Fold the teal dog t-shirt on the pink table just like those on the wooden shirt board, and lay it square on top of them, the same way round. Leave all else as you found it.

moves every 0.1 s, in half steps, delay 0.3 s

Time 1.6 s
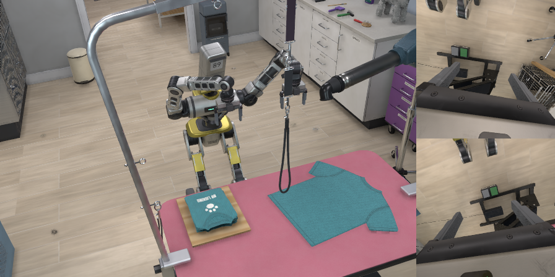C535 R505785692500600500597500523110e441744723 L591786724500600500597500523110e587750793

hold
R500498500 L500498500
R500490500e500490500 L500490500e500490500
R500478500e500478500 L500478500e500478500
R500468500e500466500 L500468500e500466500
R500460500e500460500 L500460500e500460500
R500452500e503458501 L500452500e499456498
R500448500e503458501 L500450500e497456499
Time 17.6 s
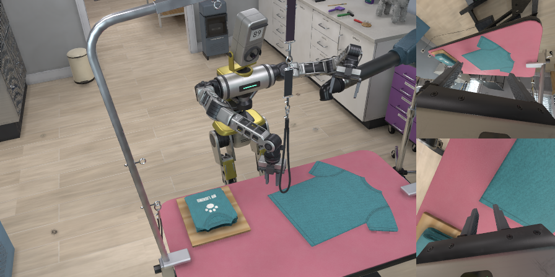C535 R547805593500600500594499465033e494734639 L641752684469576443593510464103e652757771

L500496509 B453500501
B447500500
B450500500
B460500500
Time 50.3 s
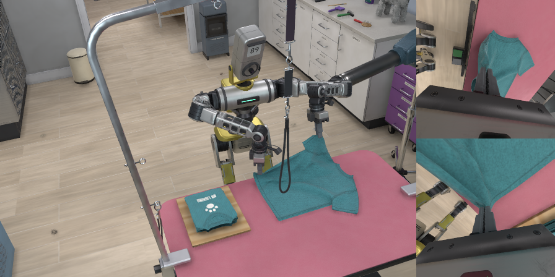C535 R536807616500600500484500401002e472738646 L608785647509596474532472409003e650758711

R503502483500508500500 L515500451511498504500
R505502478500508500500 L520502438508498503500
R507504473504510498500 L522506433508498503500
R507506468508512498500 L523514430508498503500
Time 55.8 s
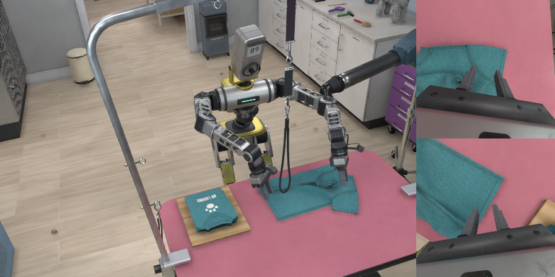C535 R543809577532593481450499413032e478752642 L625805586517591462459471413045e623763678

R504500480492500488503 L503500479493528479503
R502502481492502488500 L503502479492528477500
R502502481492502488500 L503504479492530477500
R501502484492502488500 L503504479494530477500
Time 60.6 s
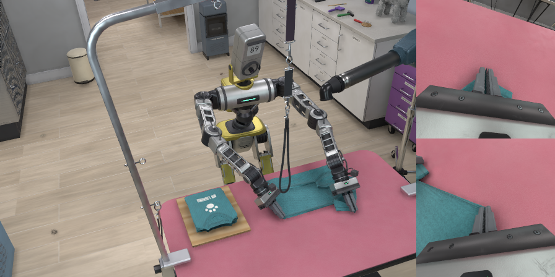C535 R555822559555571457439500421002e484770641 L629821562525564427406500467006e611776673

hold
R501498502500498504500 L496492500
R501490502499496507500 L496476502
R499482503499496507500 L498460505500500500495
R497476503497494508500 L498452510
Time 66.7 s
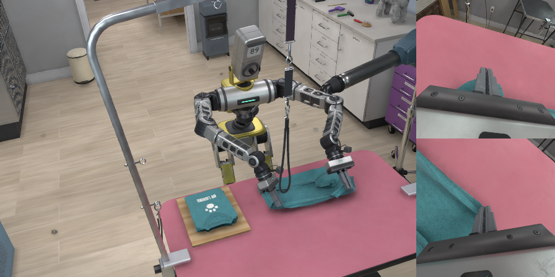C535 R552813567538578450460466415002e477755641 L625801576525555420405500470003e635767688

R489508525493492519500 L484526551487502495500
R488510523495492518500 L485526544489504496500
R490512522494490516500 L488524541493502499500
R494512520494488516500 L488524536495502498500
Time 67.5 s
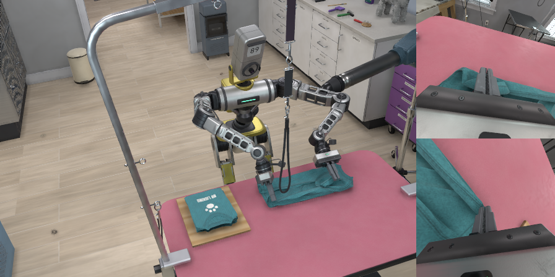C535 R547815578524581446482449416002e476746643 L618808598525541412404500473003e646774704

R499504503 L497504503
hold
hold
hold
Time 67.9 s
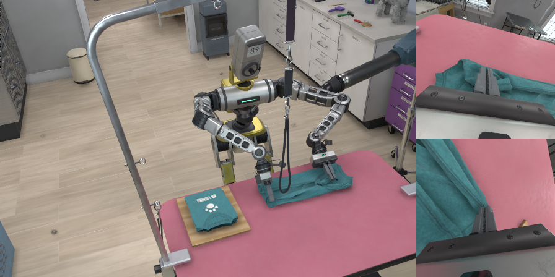C535 R546818581520581444492445417002e476747643 L617812603524538411404500474003e648777707

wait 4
R499498503500496504510 L499498503497500499510
R498498505499494507513 L499494507496500500521
R497500508497494508500 L499494512496500500500
R496500511497494508500 L496494515496500500504
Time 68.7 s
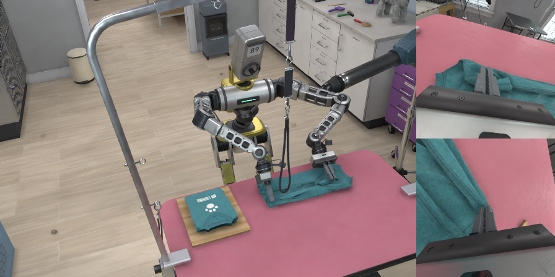C535 R546819581520581444492445417002e476747643 L617812603524538411404500474003e648777707

R494500516501494506500 L495496522499500498500
R490498522505496506500 L494498529503500501504
R489498529507498506500 L493496532504500500500
R489500534510498507503 L492496530505500502500e508484514
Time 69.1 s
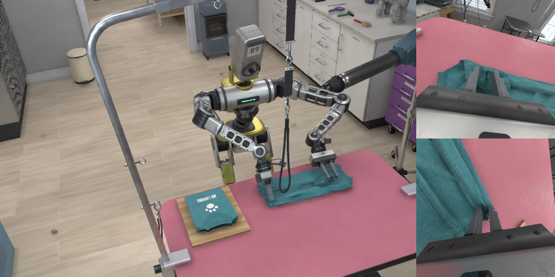C535 R546818582518581444499443418015e476746643 L616811605524535409404499474028e649777709

R486502533510498507500 L493494523512500503500e504478505
R488500532509500505500 L499490516520498504500
R489494529507502501500 L499484512523500507500
R492486526508504498506 L499480512523500507500
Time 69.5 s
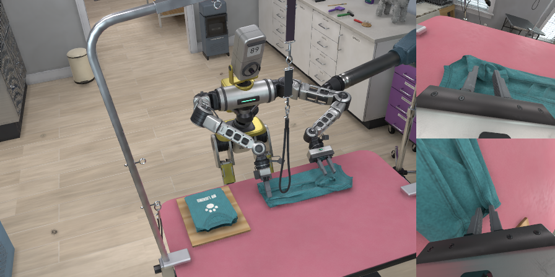C535 R543818588515584448504447415018e474743644 L615810611524537410403500474032e650776712

R491476524509506496500 L498476510523500507500
R493466523509506496503 L499472507522500505500
R494458520507506497500 L501466506522500505500
R496458520507506497500 L502468504522500505500
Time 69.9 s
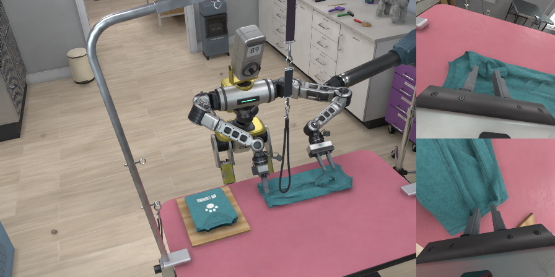C535 R541817594513587453504452412024e472741644 L614807615523551417404500473032e651770712

R497472512 L501480502513500505500
hold
hold
hold
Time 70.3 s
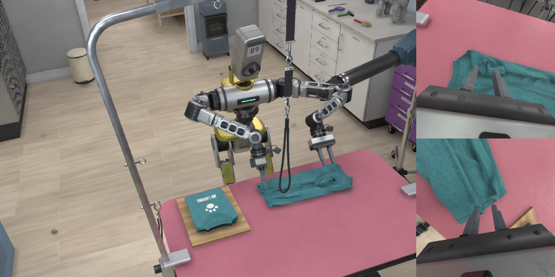C535 R540809599514589458498457410027e468737646 L614801616520565427404500473032e650764711

L500500500
L501500497503500501500
L500500480513500505500
L498500461526498508500
L496502453530498508500
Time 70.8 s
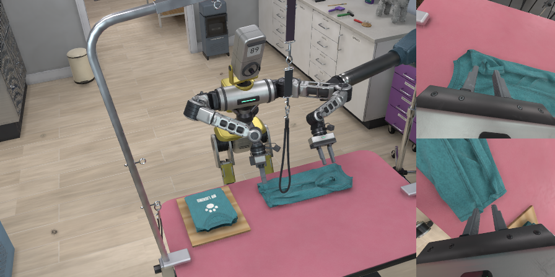C535 R540807599514590458498458409027e467737647 L614800616519567428404500473032e650764711

L495502456529498511500
L495502460529498511500
L497504464531498510500
L498506468531498510500
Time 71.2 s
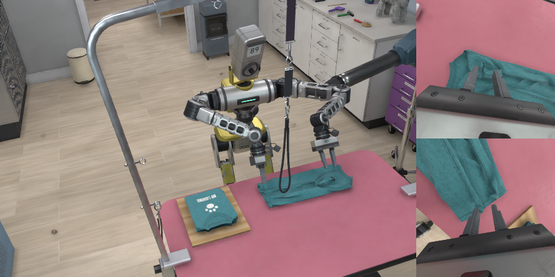C535 R540808599514590458498458409027e467737647 L614800608516580442404499472032e646761702

L499506474529498511500
L499506478528496509500
L499508483528496509500
L499516489520498506500
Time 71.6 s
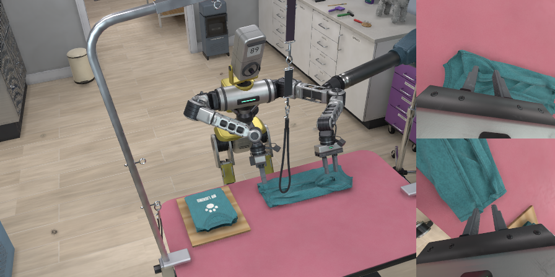C535 R540808599514590458498458409027e467737647 L613801601510592461404498471032e636759690

L501526493512500503500
L502536495510500502500
L499544494510500502500
L500542496507500501500
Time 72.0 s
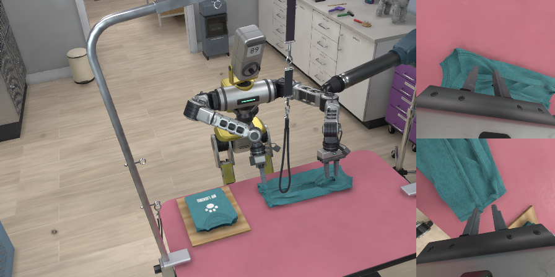C535 R540808599514590458498458409027e467737647 L613804598505598478405498469032e625759680

L501536497507500501500
L499526507507500501500
L496518515505500502500
L496512524504500500500e521498512
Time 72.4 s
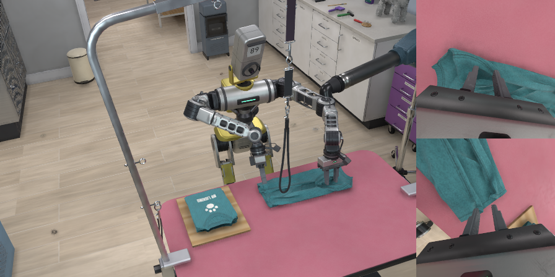C535 R540808599514590458498458409027e467737647 L613813597503599485405498469032e621763677

L495508528504500500500
L493506527
L493506527500498500500
L493500527498500501500
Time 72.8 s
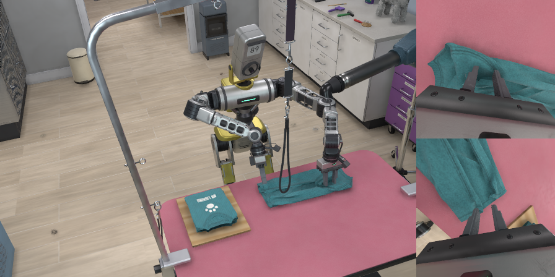C535 R540807599514590458498458409027e467736646 L612816600503599489405499469032e621764677

L495500527498500501500
L495500527497500499500
L492500526497500499500
L493500527
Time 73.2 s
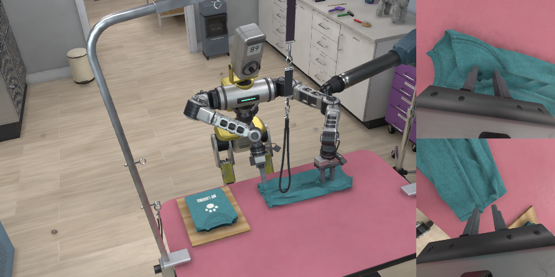C535 R540808599514590458498458409027e467736646 L610817606502599489405499469032e628764681

L495500527498500501500
L497500517
Le502494505
hold
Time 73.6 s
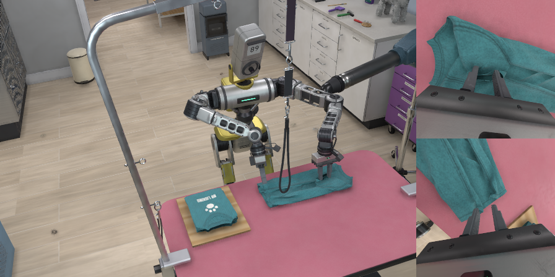C535 R540807599514590458498458409027e467736646 L609817612503599487405499469032e633765686

hold
hold
L499502507497500499500
L497504517492500497500
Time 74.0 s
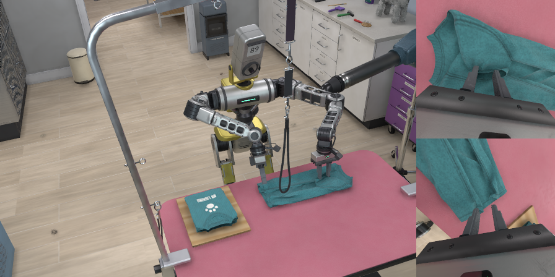C535 R540808599514590458498458409027e467736646 L609817613503599486405498469032e635764688

L496506524490500498500
L494504525490500498500
L496502524492500497500
L495502527492500497500
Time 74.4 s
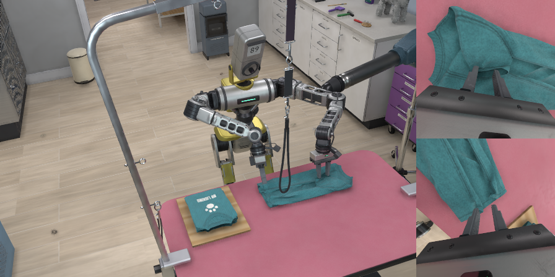C535 R540807599514590458498458409027e467736646 L608817616504598483405498469032e636764690

L495502528491500500500
L495500528491500500500
L494498531490500498500
L493498534488500497500
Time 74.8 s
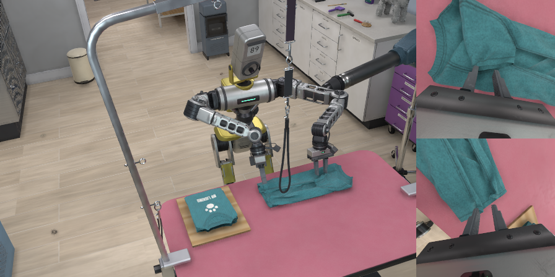C535 R540808599514590458498458409027e467736646 L607818621506597476405498469032e641765695

L495496533488500497500
L499492527488500497500
L502486514488494499500
L506478504488488503500e508488518
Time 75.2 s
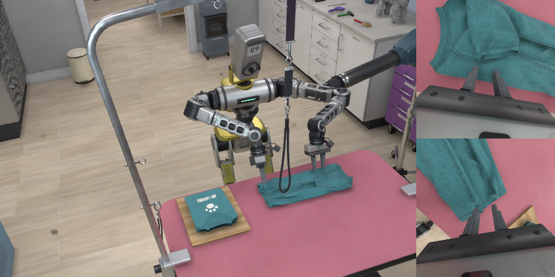C535 R540808599514590458498458409027e467736646 L606817628507594468405497469032e646765702

L509466500489486505500
L512456497489486505500
L514446492489486505500
L516446491491486504500
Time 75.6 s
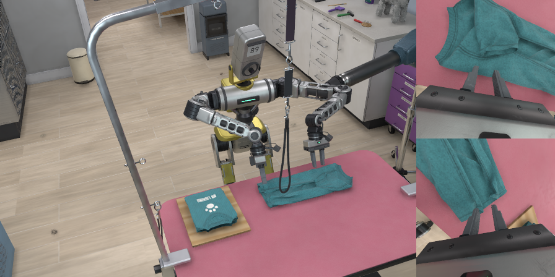C535 R540808599514590458498458409027e467736646 L607814631509591460407493464032e649765707

L512464492
hold
L500498500
hold
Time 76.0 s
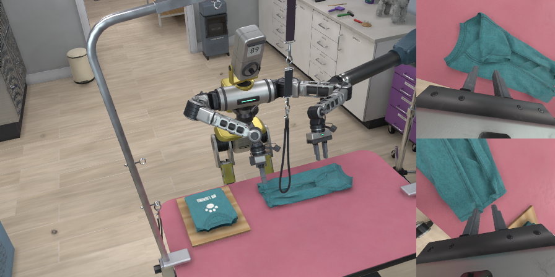C535 R540807599514590458498458409027e467737647 L610803629510588454411487456032e650762710

R503498503 L503500497500500500503
R520494515503502492500 L516500477502502499500
R541488527504504485500 L530500460504504500500
R551486534505504482500 L537500450506506499500
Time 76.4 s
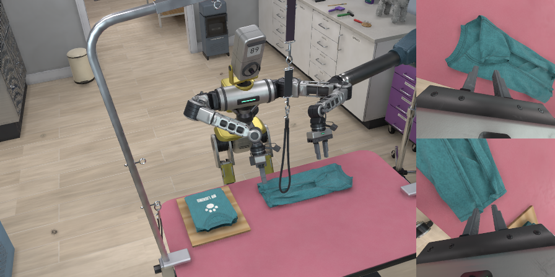C535 R540807599514590458498458409027e467737647 L610802629510589455411488456032e650761710

R553488535505504482500e516494501 L537502450506508499500
R555490534507504481500e519494502 L534500454504506500500
R555490534507504481503 L534500458504506500500
R555492534505504482500 L531500462506506499500
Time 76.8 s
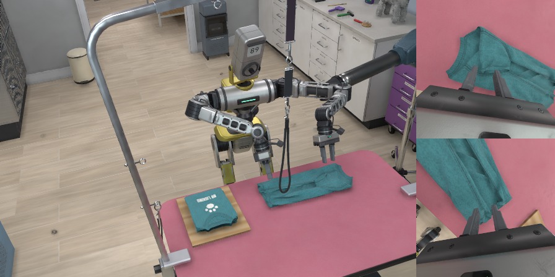C535 R548805605522589460491461408027e469736647 L616802621509590458410490458035e648761706

R558494535504504480500 L529500463506506499500
R560496534506504480500 L524500467506506499500
R561496534507504481500 L524500471506506499500
R562496531505504482500 L520500477504506500500
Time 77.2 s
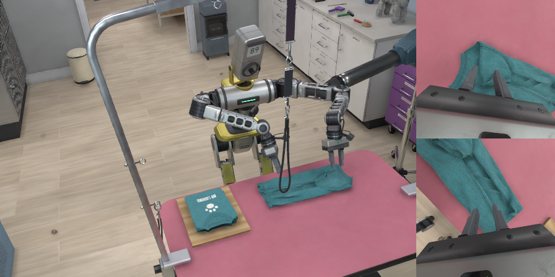C535 R560803612533587463483467407030e473736647 L623802612507592461408491462035e645761701

R563500533505502482500 L518500481504506500500
R565502532505502482500 L513500485504504498500
R565502532503504483500e544504504 L512502488502502499500
R567502531504504485500e547504507 L511504491500502500500
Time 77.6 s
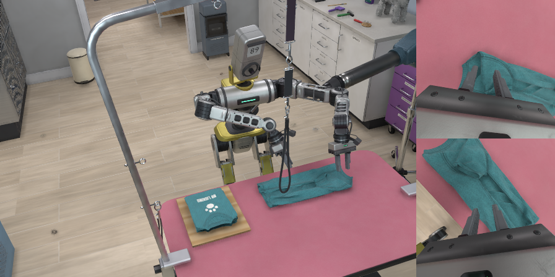C535 R573803619543583465476473407030e479737646 L628803606505594465406493466035e641761695

R570506532504502485500 L511508491500502500500
R571508531504502485500 L511510491502502499500
R573510530504504485503 L509510491
R574510532504504485500 L508512494502502499500
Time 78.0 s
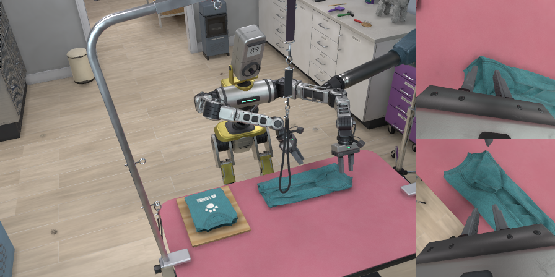C535 R587803626552579467471480406030e488739647 L630803604505594467405493468035e639761693

R576512531503502483500 L508514494
R578514531503502483500 L506516495e497500493
R578518531504504485500 L505516496503502501500e495502494
R580518532504504485500 L503518497e495504494
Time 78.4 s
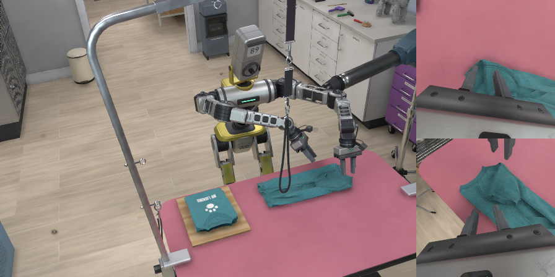C535 R603805633560573468467486407033e500743649 L632806602505595468405494469035e638762691

R574520528504502485500 L501518497
R548510518502502490500
hold
hold
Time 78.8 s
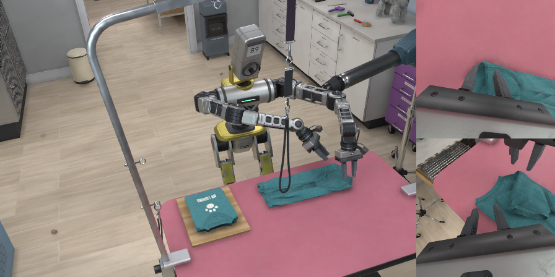C535 R620809639567567469464493407033e513750653 L633809601504595469405494470035e637763690

R499500498 L500500500
hold
R502502499 L502502499
R510512498 L504514498
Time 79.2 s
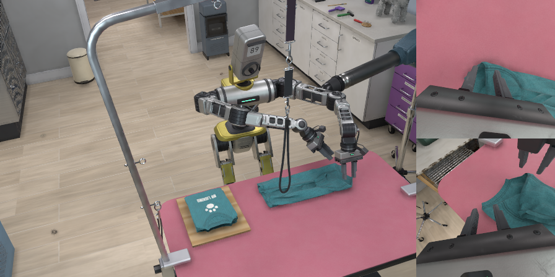C535 R624810641569566469463495407033e517754655 L633810601504595469405494470035e637763690

R520524495 L507528497500500500497
R523528494 L509534496
R520526495500500500497e517540508 L506530495
R514522496 L503524497
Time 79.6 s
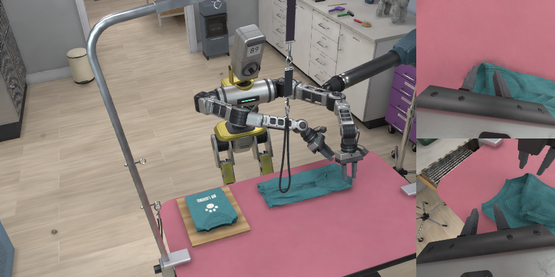C535 R626812640569566469463494407033e518755655 L634812601504595469405494470035e636764690

R509520496 L504522498
R507516497 L504518498
R504518498 L500518500500500500497
R502516499 L500516500
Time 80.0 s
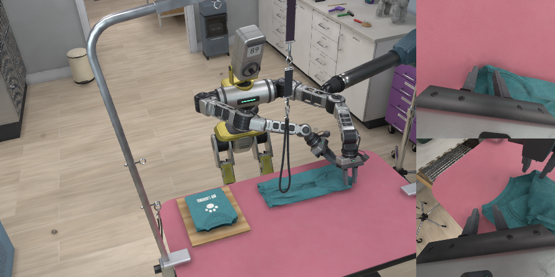C535 R629817639569566469463495407030e522762657 L635818600504595469405494470032e636767689

R500514500e497518497 L500514500
R500510500e495518498 L500510500
R499508498e497512499 L499508498
L500506500
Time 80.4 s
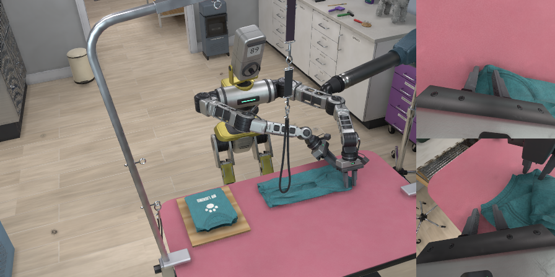C535 R630820639569566469463494407030e523765658 L635822600504595469405494470029e636769689

R501506497
hold
R500506500
hold
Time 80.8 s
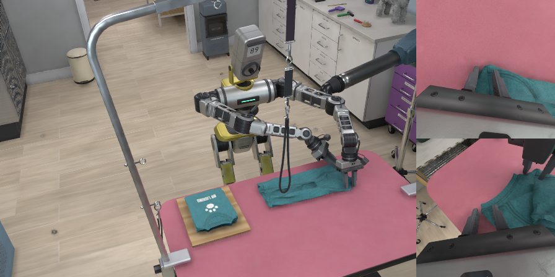C535 R630821639569565468463494407030e522767658 L635822600504595469405494470030e636769689

hold
R499506498503500501497 L499506498502500499496
R498506496503500501493 L497506499502500499490
R500506496 L497506499500500500496
R501506497500500500494 L497506499500500500497
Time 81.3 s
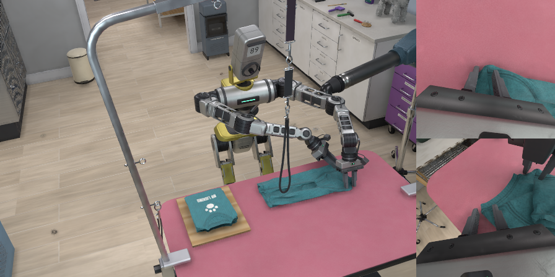C535 R630821639569565468463494407030e523767658 L635822600504595469405494470030e636769689

R498508496
R499508498501500502497 L495506498502502499496
R498508496
R499508498503500501495 L497506499501500502496
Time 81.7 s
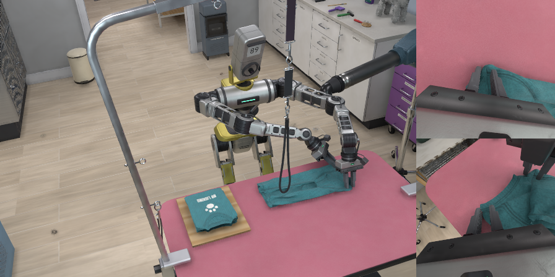C535 R630821638569565468463494407018e522767658 L635822600504595468405494470018e636769689

R498508496 L495506498
R499508498503500501497 L495508498500500500497
R498508496501500502500
R498508496501500502497 L496508500502500499497
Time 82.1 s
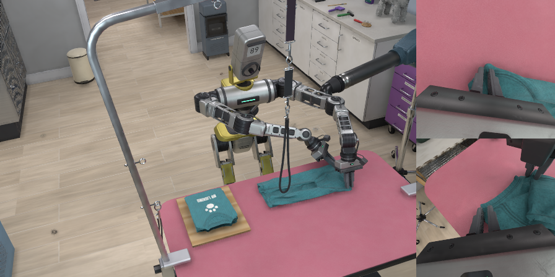C535 R630821637569565468463494407010e522767657 L634822599504595469405494470011e635769689

L495508498503500501500
R498508495
L495508498
R497508493
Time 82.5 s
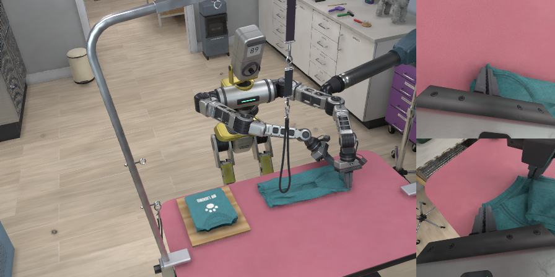C535 R629821637569565468463494407003e522767657 L633822599505595468405495470002e635769688

L495508498
hold
hold
hold
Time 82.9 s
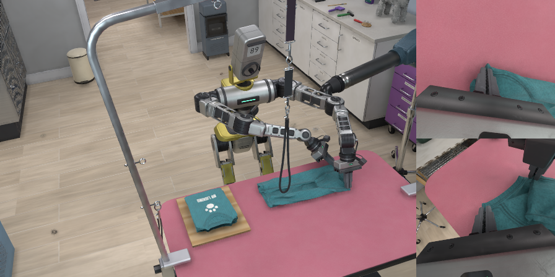C535 R629821637569565469463495407003e521768657 L633822599505595469405495470002e635769688

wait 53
R492494493501506502500 L493492499
R487480491503510501500 L489476496502502499500
R483466492504512498500 L486464493e495476494
R480460496503512497500 L482460495499500498500
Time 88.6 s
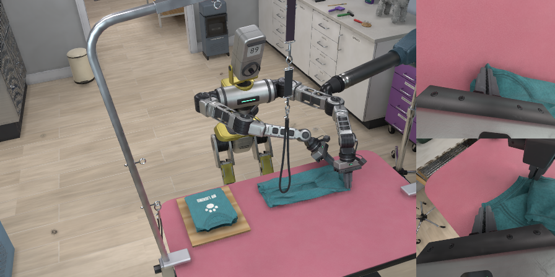C535 R629821637569565469463495407003e521768657 L633822599505595469405495470002e635769688

R475458494503514497500 L478460495499500498500
R468458493503518497500 L473460493500500496500
R459454488503520497500 L463458491502500495500
R455452488503520497500 L457458489
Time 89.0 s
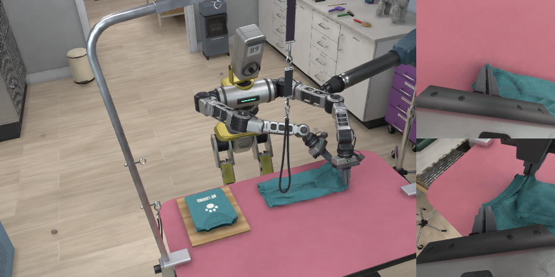C535 R625814635567565464455497411003e519763655 L629815598505595469404496471002e634765687

R452456487505518498500 L455462488501502497500
R452460487505518498500 L457466489500502496500
R452466487503520497500 L457470489
R453468488503522497500 L460472490501500497500
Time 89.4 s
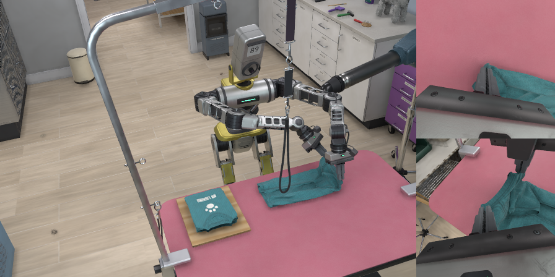C535 R617804633563564456443500418003e512756651 L621806596508595470404499471002e630761684

R455470488505522496500 L462476489501502497500
R453474488505520496500 L462478489500502496500
R452478487505520496500e472476495 L463482491500500496500
R455482488504520498500e474478496 L465486492500500496500e473484488
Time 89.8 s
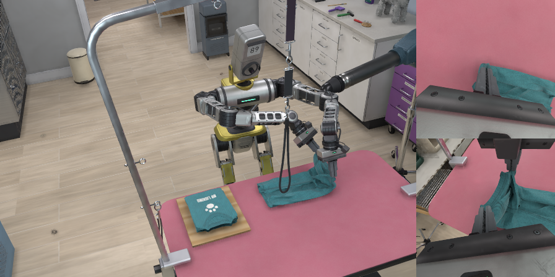C535 R606796630558563449431504427003e505750648 L613799594510595470404502472002e625758680

R471490494502512499500 L480490494
hold
R500500500500502500500 L500502500
hold
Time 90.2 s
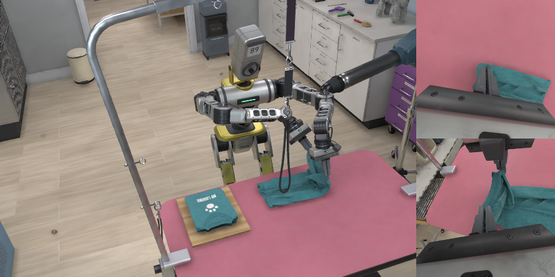C535 R597792628552563443422508438003e498746647 L605796592513595470404505472002e619755677

hold
hold
hold
hold
hold
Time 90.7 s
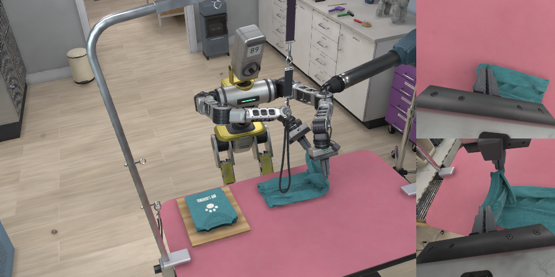C535 R596792627552563442421508439003e498746647 L605796592513595470404504472002e618754676

R503500501 L503500501
R503500503 L505500502 B500500497
R506500504502498499500 L506500504 B500500494
R506500504 L506500504500498500500 B500500491
R507500506500498500500 L511500506 B500500489
R510502508500496500500 L517500508500496500500 B500500486
R516500510500496500500 L523500512500496500500 B500500484
